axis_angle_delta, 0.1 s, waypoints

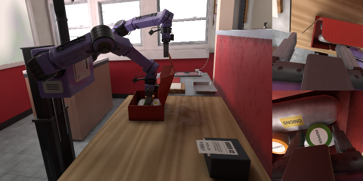R 492 20 880, -9 0 -100, 1 -100 0, 67. L 588 195 1137, 0 0 -100, 1 -100 0, 94. Base. Camera 603 -975 1264, -17 94 -29, 99 16 -6

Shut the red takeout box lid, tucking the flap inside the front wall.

right position: 0.0 0.0 0.0; rotation: 0.48 -0.88 0.04 0.3; gripper: 6.6
left position: 0.0 0.0 0.0; rotation: -0.69 -0.71 0.14 0.2
base: 0.0 0.0 0.0
